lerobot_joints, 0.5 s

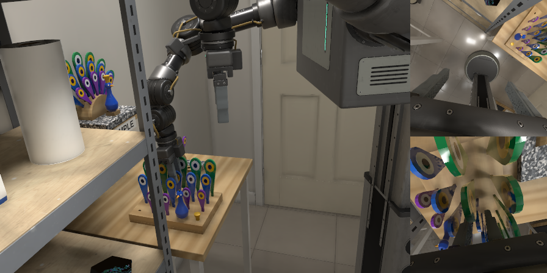R joints 81 16 -122 78 -55 6 -6, 510 -174 114, -13 5 -99, -35 -94 0, 24. L joints 120 21 -100 138 -70 19 -153, 362 139 440, 0 0 -100, 0 -100 0, 110. Torso joints 905. Base. Camera 382 836 663, 2 -93 -38, -100 1 -8
{"right_j1.pos": 80.7, "right_j2.pos": 16.4, "right_j3.pos": -122.3, "right_j4.pos": 77.9, "right_j5.pos": -55.0, "right_j6.pos": 6.2, "right_j7.pos": -5.8, "right_grip.pos": 22, "left_j1.pos": 119.8, "left_j2.pos": 21.5, "left_j3.pos": -100.2, "left_j4.pos": 137.5, "left_j5.pos": -69.9, "left_j6.pos": 19.3, "left_j7.pos": -152.9, "left_grip.pos": 100, "t1.pos": 905.1, "forward.pos": 0.0, "left.pos": 0.0, "turn_left.pos": 0.0}

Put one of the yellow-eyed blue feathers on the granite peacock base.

{"right_j1.pos": 80.7, "right_j2.pos": 16.4, "right_j3.pos": -122.3, "right_j4.pos": 77.9, "right_j5.pos": -55.0, "right_j6.pos": 6.2, "right_j7.pos": -5.8, "right_grip.pos": 0, "left_j1.pos": 119.8, "left_j2.pos": 21.4, "left_j3.pos": -100.2, "left_j4.pos": 137.5, "left_j5.pos": -69.9, "left_j6.pos": 19.3, "left_j7.pos": -152.8, "left_grip.pos": 100, "t1.pos": 905.1, "forward.pos": 0.0, "left.pos": 0.0, "turn_left.pos": 0.0}
